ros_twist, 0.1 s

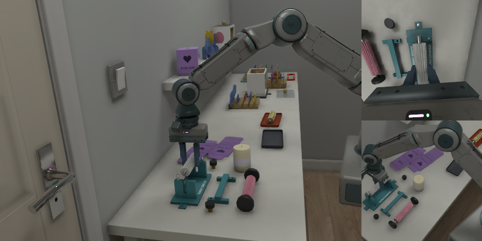R 590 297 92, 1 0 -100, 98 18 1, 29. Base. Camera 122 1201 543, 46 -84 -30, -89 -45 -8

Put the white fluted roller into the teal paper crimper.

twist: {linear: {x: -0.003, y: -0.002, z: -0.014}, angular: {x: 0.00, y: 0.00, z: 0.04}}
gripper: {position: 0.000}
cmd_vel: {linear: {x: 0.000, y: 0.000}, angular: {z: 0.00}}
